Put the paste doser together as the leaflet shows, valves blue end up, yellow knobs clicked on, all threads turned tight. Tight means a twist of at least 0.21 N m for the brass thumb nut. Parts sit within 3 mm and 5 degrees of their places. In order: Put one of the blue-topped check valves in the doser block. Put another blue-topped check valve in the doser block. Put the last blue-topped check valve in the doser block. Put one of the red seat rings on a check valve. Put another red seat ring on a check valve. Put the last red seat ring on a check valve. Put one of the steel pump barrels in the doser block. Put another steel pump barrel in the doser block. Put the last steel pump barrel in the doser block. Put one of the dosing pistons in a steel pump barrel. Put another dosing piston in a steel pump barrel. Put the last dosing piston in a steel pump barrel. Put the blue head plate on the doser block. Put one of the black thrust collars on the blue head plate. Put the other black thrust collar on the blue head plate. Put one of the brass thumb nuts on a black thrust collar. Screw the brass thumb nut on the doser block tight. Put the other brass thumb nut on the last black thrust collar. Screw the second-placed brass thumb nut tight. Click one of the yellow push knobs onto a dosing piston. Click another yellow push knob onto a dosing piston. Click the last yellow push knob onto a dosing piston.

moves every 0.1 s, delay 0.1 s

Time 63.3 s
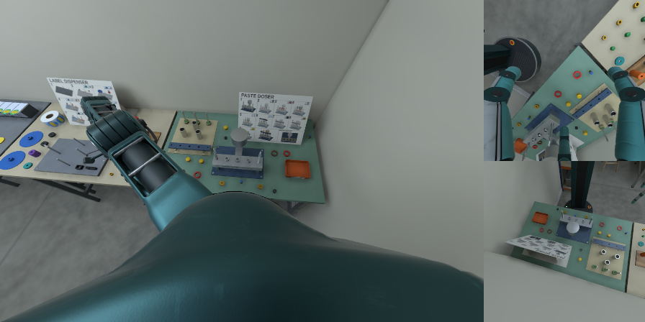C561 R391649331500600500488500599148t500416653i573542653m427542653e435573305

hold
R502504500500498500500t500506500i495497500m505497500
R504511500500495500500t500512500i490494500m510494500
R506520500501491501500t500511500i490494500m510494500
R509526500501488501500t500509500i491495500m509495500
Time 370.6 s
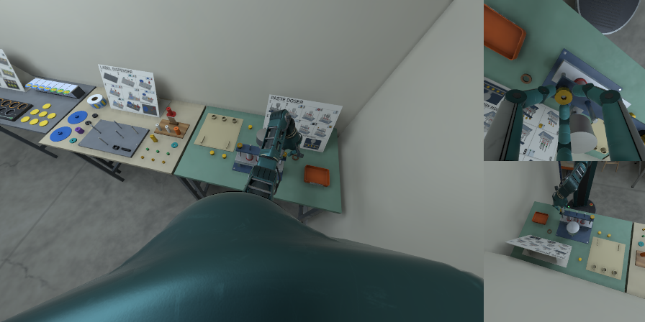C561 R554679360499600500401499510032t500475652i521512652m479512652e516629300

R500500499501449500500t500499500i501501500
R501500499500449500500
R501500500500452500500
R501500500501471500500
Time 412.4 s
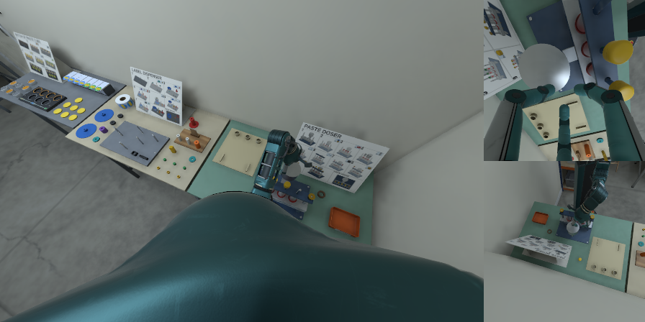C561 R549675340500600499404500471036t500474652i523513652m478513652e510643279

B504500501
B517500503
B532500507
B543501511
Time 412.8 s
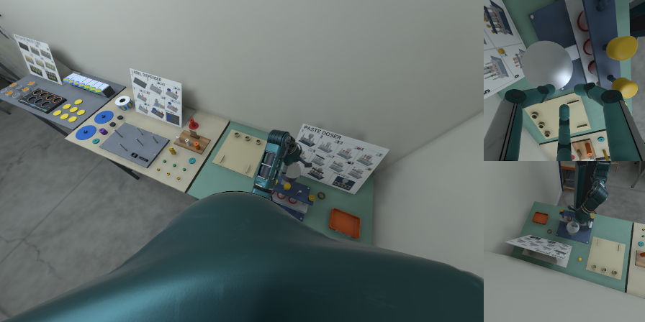C560 R549674341500600500404500471036t500474652i523513652m478513652e510643280

B545501513
B540501510
B527501506
B513500501
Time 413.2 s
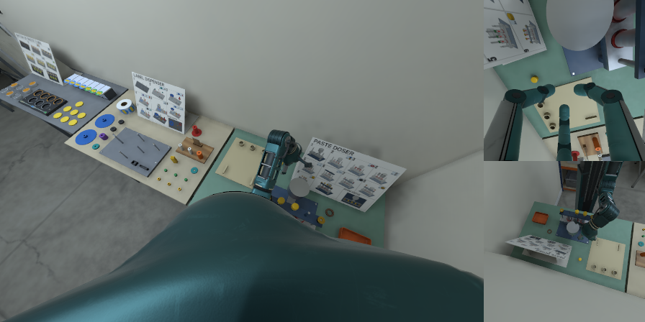C561 R549675339500600499404500471036t500474652i523513652m478513652e510643276

B512500489
B524500474
B538499462
R500505510 B547498456
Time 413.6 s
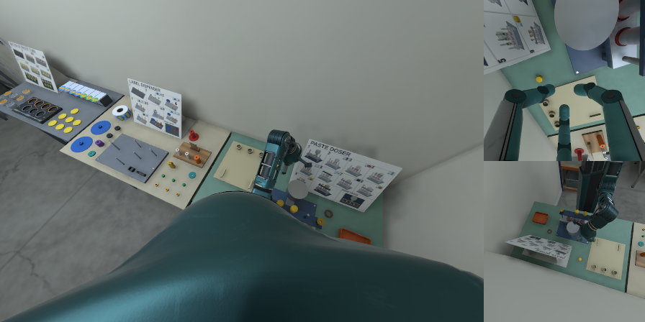C560 R549674342500600501404501471036t500474652i523513652m478513652e509643282

B548499457
B541499465
B527500475
hold
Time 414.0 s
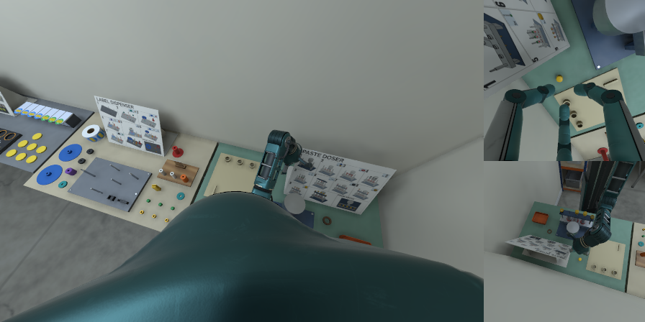C561 R550676338501600498404500471036t500474652i523513652m478513652e510643273

R500496492
hold
hold
hold
